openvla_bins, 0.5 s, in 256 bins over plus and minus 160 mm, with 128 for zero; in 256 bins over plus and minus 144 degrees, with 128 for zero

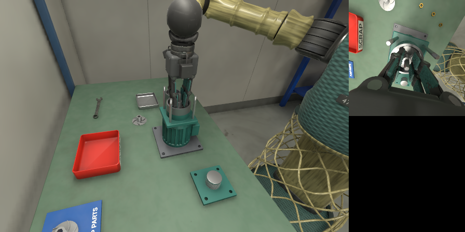R 15 -56 548, -4 79 61, 96 -15 26, 22. Camera 1234, 5 -79 -61

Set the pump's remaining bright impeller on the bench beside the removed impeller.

128 128 128 128 128 128 0
